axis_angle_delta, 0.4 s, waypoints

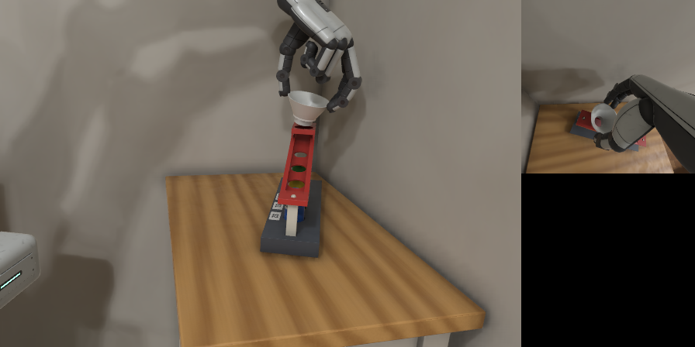R 584 461 223, -16 18 -97, 97 -17 -19, 77, tips 21 18 176, 34 116 178, 9 116 178, -14 60 79, -31 60 72. Camera 597 -385 313, -11 95 -29, 99 13 4

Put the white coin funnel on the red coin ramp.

position: 0.0 -0.1 -0.9; gripper: 6.2; thumb: 0.0 0.9 -0.1; index: 0.0 -0.4 -0.1; middle: 0.0 -0.4 -0.1; ring: 0.0 0.0 0.0; little: 0.1 0.0 0.0
